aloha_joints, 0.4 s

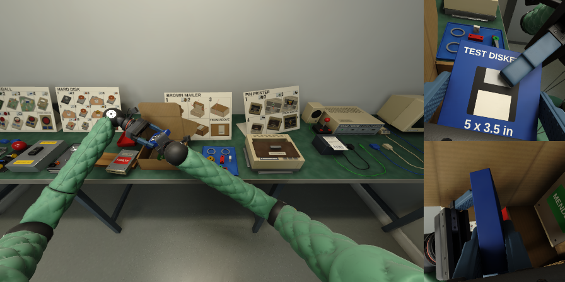R joints 37 8 -58 118 0 -67 110, 680 249 178, 75 57 -33, -8 -42 -90, 22. L joints 29 43 -15 104 112 -92 -62, 701 272 173, -16 -88 -45, -98 19 -1, 98. Torso joints 720. Base. Head 0 40. Camera 147 5 627, 76 0 -65, 0 -100 0
[0.499, 0.749, -0.268, 1.814, 1.957, -1.597, -1.074, 0.89, 0.646, 0.140, -1.016, 2.063, 0.000, -1.168, 1.919, 0.20, 0.720, 0.000, 0.000, 0.000, -0.002, 0.698]

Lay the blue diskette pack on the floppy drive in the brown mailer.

[0.499, 0.749, -0.268, 1.814, 1.957, -1.598, -1.074, 0.85, 0.646, 0.140, -1.015, 2.064, 0.002, -1.171, 1.919, 0.40, 0.720, 0.000, 0.000, 0.000, -0.001, 0.698]
